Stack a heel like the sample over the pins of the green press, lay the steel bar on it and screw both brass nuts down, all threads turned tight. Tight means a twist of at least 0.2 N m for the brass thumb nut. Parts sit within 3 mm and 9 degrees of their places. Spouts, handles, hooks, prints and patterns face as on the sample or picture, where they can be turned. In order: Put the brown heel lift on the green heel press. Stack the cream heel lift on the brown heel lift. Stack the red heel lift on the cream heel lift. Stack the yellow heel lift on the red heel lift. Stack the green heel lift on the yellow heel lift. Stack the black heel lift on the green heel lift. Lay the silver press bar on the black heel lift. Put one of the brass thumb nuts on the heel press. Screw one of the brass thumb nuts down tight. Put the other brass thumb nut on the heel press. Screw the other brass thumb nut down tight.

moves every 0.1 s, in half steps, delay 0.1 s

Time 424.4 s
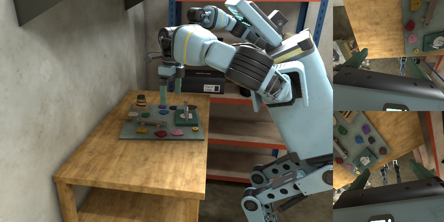C524 R532576591499600500545500589110e597539628 L500587471500600499544500590110e548543412

hold
B500501503
B500503512
B501506525
B501510538
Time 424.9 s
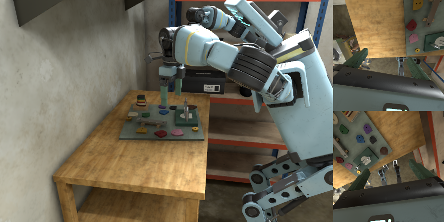C524 R530576588499600500543501590110e596539627 L501587467500600499542501591110e549543410

B501513548
B501515557
B501517565
B500519572
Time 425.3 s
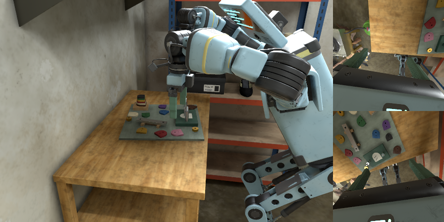C524 R518576565500600500529500596110e578539616 L507587441500600499528500596110e562543394

B500520576
B501520578
B501520578
B500520575
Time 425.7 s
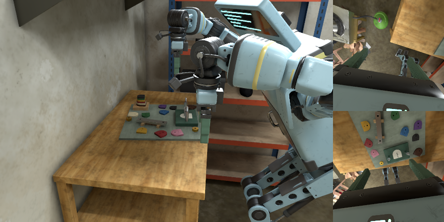C524 R506576528500600500506500600110e554539591 L524588404500600500505500600110e588543372

B500519571
B501517565
B501514557
B501512547
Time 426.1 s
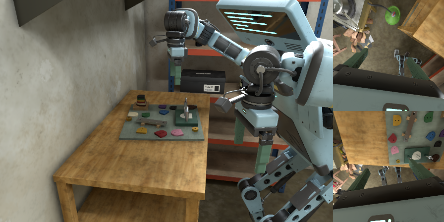C524 R504575496500600500488500599110e537539563 L544588378500600500487500599110e617543356

B501509536
B500506524
B500503512
hold
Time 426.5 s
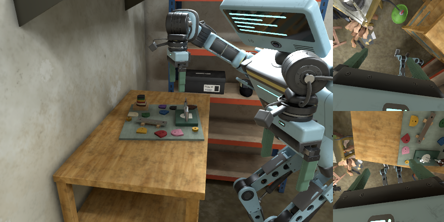C524 R505576476500600500476500597110e530539548 L559588364500600500475500597110e633543351

hold
hold
hold
hold
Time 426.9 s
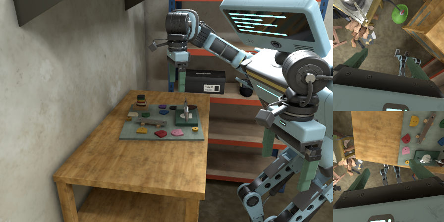C524 R505576476500600500476500597110e530539547 L559587364501600500475501597110e634543350

hold
hold
R503504510500508500500
R506508525500518500500
R510516547500532500500
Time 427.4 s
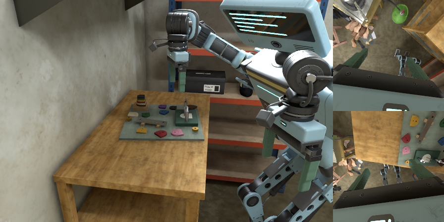C524 R505576477500600500478500598110e530539548 L559588364501600500475500597110e634543350

R515524566500544500460
R518528581500554500500
R518530588500560500500e518504594
R520530590500562500500e525504594
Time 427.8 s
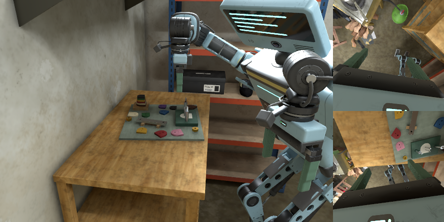C524 R507580488499600500503500600103e531540562 L559588364501600500475500597110e634543350

R521530592499562498500e521522592
R521530592499562498500e520536590
R520532590502562499500e524536587
R520532590502562499500e528542581
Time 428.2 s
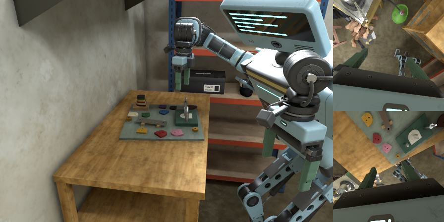C524 R513587509499600499552501585070e536544583 L559587364501600500475500597110e634543350

R520530590502562499500e535542581
R520530590500562500500
R520530590500562500500
R520532590502562499500e549554573
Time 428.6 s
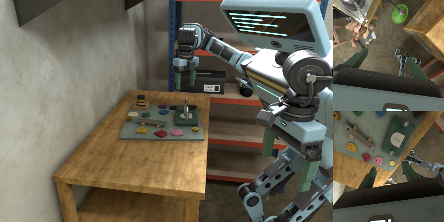C524 R517594529499600499585501553070e544553600 L559587364501600500475500597110e634543350

R520532590502562499500
R520532590500562500500
R520530590500562500500
R521532589502560499500
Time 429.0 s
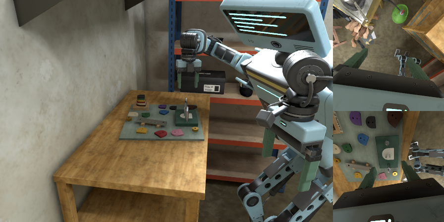C524 R521601548499600499600501509070e556564615 L559588364501600500475500597110e634543350

R521534589502560499500
R520542587500560500500
R518554581500556500500
R514572569502546499500
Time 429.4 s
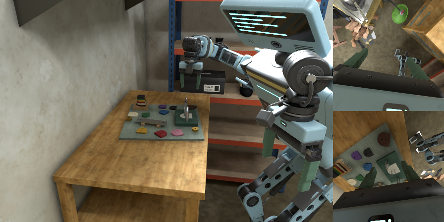C524 R526607565500600499595500469070e573576625 L559587364501600500475500597110e634543350

R511584554502536499500
R508582534501522502500
R505568516501510502500
R501544504500504500500
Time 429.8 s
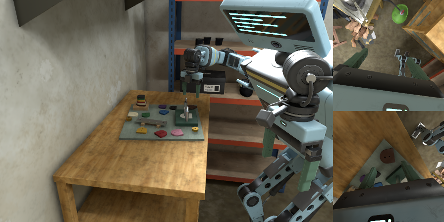C524 R529626579500600500580500440070e586583629 L559587364501600500475500597110e634543350

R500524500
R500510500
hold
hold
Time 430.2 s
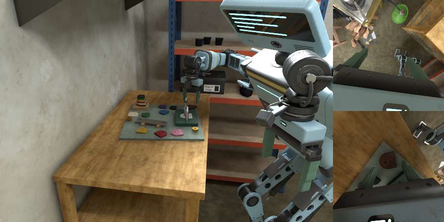C524 R529632580500600500579500438070e588584630 L559587364501600500475500597110e634543350

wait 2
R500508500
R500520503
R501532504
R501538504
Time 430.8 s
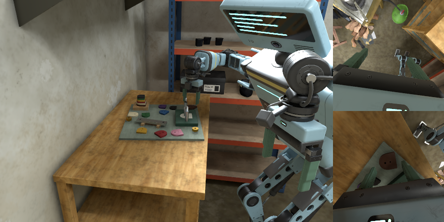C524 R529634580500600500579500438070e588584630 L559587364501600500475500597110e634543350

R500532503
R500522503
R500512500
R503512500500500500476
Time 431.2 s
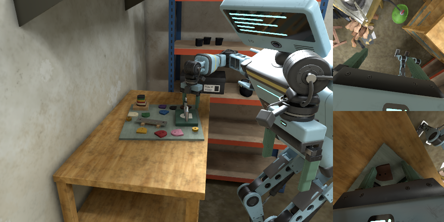C524 R529640581499600500579501438070e589584630 L559587364501600500475500597110e634543350

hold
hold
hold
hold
